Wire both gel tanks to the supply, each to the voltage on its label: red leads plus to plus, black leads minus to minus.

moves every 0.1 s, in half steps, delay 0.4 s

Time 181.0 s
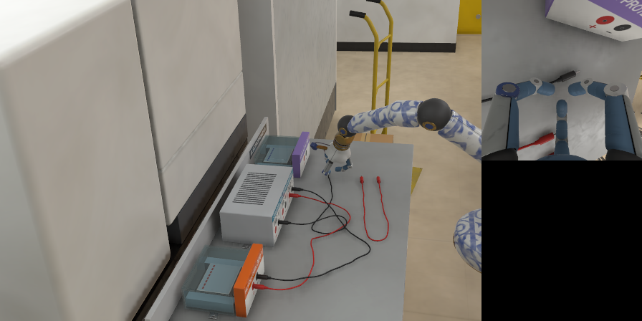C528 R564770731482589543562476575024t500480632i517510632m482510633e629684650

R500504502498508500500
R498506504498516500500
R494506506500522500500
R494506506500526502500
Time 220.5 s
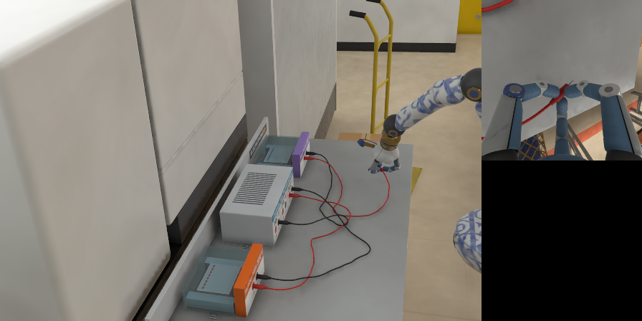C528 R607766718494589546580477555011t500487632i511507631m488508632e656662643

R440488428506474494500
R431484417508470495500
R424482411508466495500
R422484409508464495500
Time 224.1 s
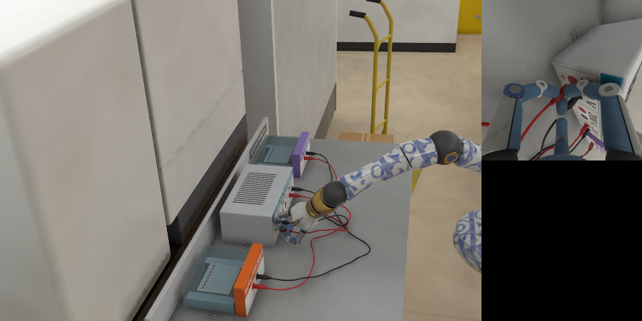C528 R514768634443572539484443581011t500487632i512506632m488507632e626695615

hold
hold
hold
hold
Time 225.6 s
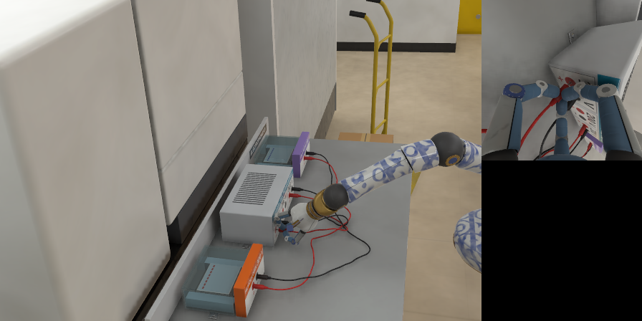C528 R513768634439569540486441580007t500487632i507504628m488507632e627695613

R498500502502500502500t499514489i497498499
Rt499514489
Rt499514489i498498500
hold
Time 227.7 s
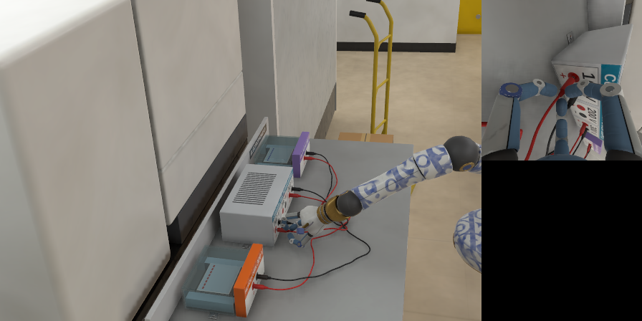C528 R517768633430559540490437577016t500483633i513507631m485508633e633693602

Rt500504500i495498500m505497500
R496500500t500505500i499500500
Rt500500499i499500499m501499499
R496500502t500509493i488493491m513492490
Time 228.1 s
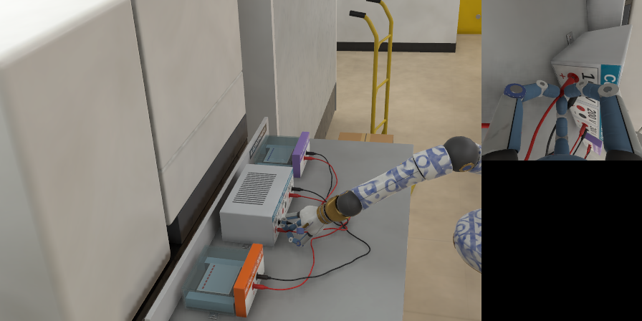C528 R516768633429559539490437577009t500488633i511506633m488507633e633694602

Rt500517486i479488480m522487478
Rt500521483i476486475m526485473
R496500502t500522481i478487476m527484470
Ri479487477
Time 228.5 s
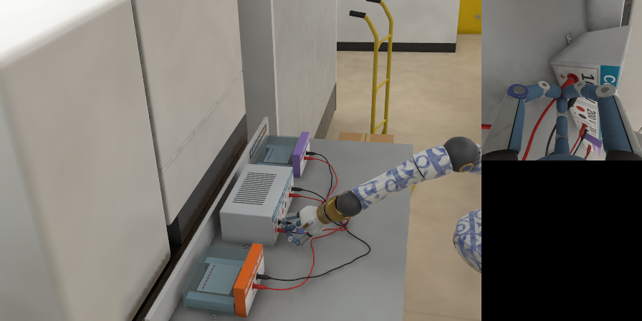C528 R516768633429559539490437577005t500490633i508505632m490506634e633694602

hold
hold
hold
R490496503500500500500
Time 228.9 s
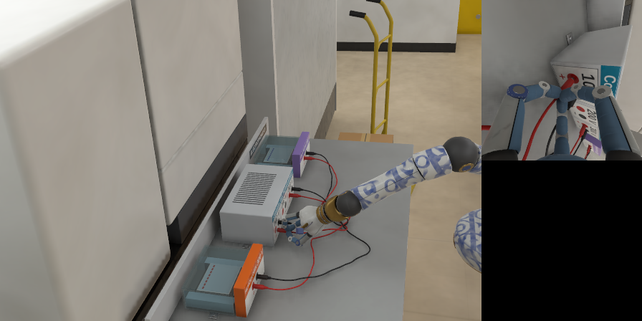C528 R516768633429559539490437577000t500491633i503503629m490506633e633694602

R486494503500500498500
R484496505
R484498507
R482498505
R478498507
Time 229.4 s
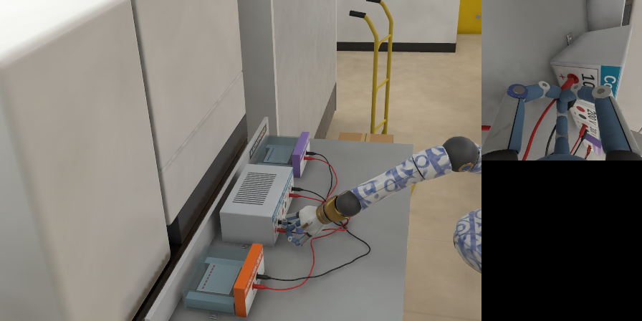C528 R516768633430559539490437577000t500491633i503503629m490506633e632694603

R475500508
R473500508
R471500508
hold
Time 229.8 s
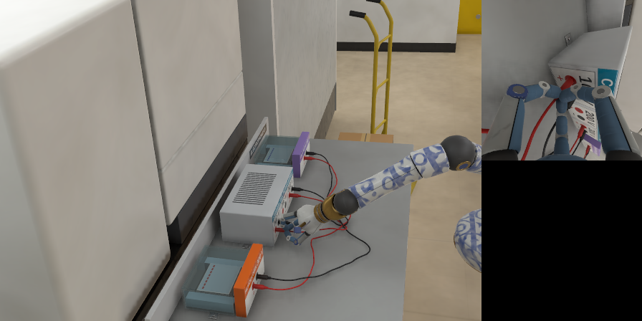C528 R515767633430560539489437577000t500491633i503503628m490506633e631694605

hold
R488502505t500520485i484490484m526487476
R502502502t500503497i500499500m510496493
R510496501500500500500t500483505i522512510m487509505
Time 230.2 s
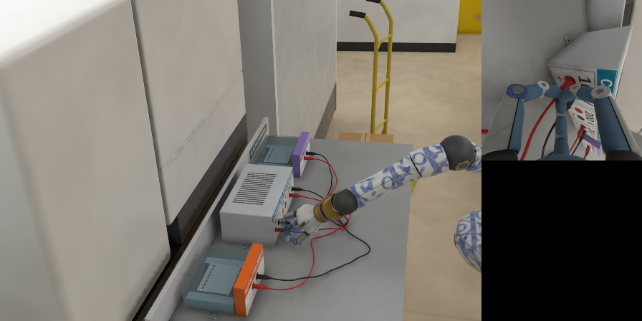C528 R514767633431560539489437577001t500490633i502502628m489505633e630695606

R518488499498502496500t500474506i530517511m477514506e509476511
R533474492495504490500t500473506m474515507e516458529
R543464487489506483500t500485502m485509503
R547458489483508479500t500495501
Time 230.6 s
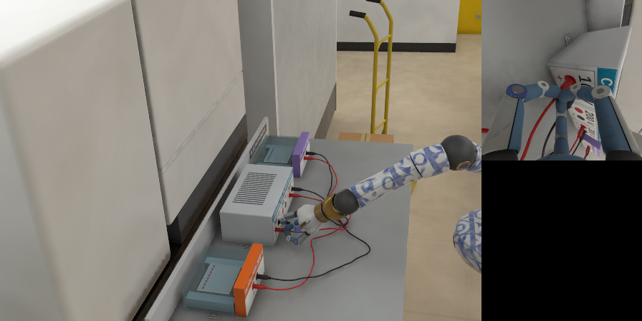C528 R515767633430560539489437577001t500489633i504502629m491505633e632694604

R547454489479506477500
R551444487477504479500t500501500
R559432484477504484500
R561424482479502489500t500499500
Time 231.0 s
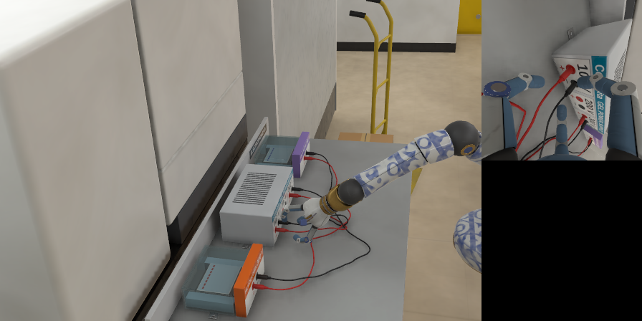C528 R522761631437568537487443581058t500462639i531518639m467519639e635686610

R561422484480502493500t500499500
R557426486482502495500
R555432488482500495500
R543446489486500495500
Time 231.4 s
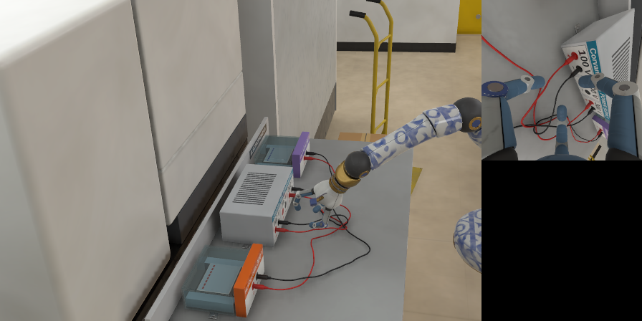C528 R535749628447581527483459590059t500463639i532519640m467519639e642674621

R531460492490500495500
R516482495
hold
R500500500500500500500
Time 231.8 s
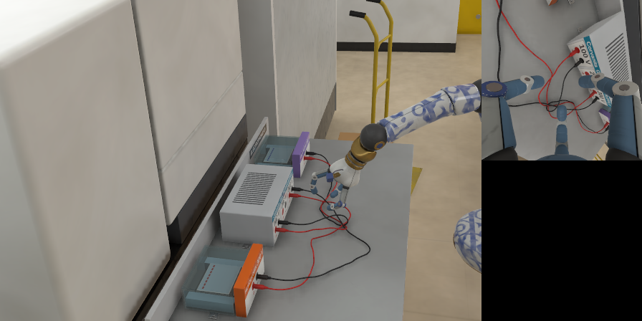C528 R547734624450585516483472594060t500462640i532519640m467519639e655664627

hold
hold
hold
hold
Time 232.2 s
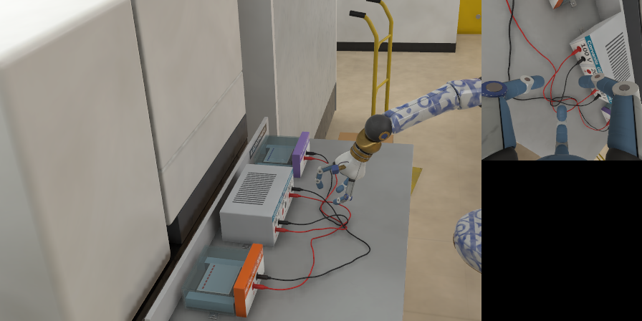C528 R550730623451586514482475595060t500462640i532519640m467519639e659661629

hold
hold
hold
hold
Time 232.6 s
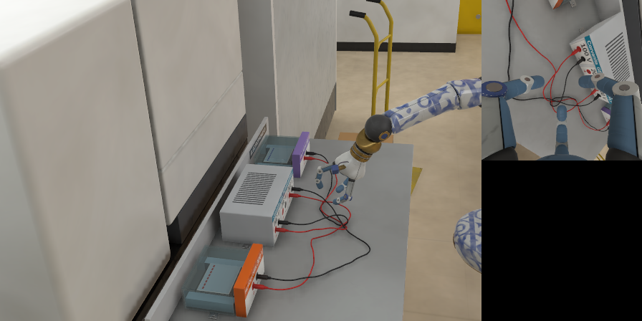C528 R550730623451586514482475595060t500462640i532519640m467519639e659661629

hold
hold
hold
hold
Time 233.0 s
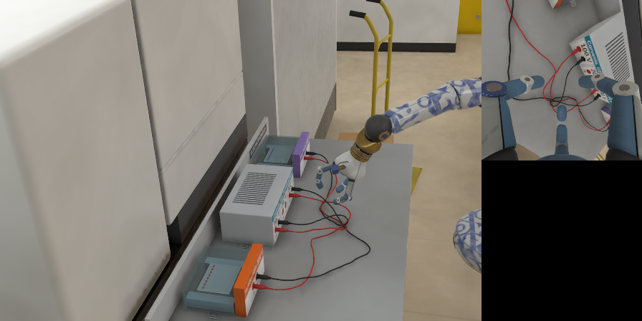C528 R550730623451586514482475595060t500462640i532519640m467519639e659661629

done
